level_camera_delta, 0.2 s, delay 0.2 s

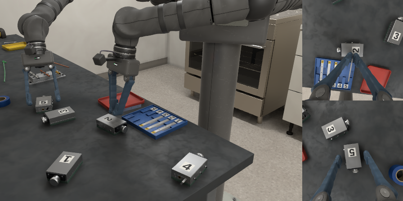R -372 408 912, 12 91 -39, -95 0 -31, 76. L -107 385 778, -18 98 -13, -66 -2 75, 2. Camera 437, 0 41 91, 100 1 0

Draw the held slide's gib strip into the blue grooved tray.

R500477500 L519513521500500501498
